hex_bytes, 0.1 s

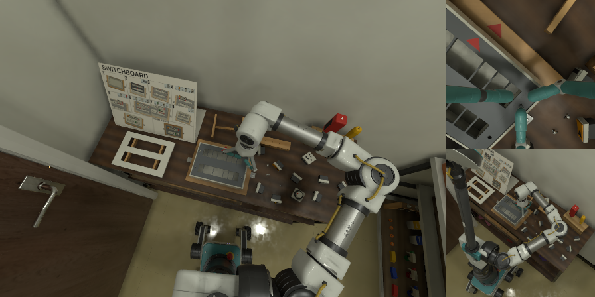R 87 817 260, 0 100 0, 100 0 -4, 21, tips 0 -17 168, 15 9 168, -14 8 167. Base. Camera 861, 0 93 36, 100 0 0

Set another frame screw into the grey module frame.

7E880C7A9800800800E08800800800800800800800800800800800800
